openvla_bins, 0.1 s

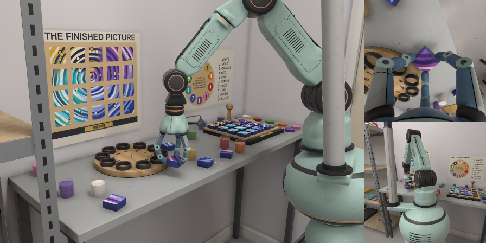R -27 119 1066, -2 97 25, -24 23 -94, 48, tips 0 -31 146, 28 16 146, -29 16 146. Base. Camera 1297, 2 -97 -25

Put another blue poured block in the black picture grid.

134 121 139 128 151 133 61 128 128 128 128 128 128 128 128 128 128 128 128
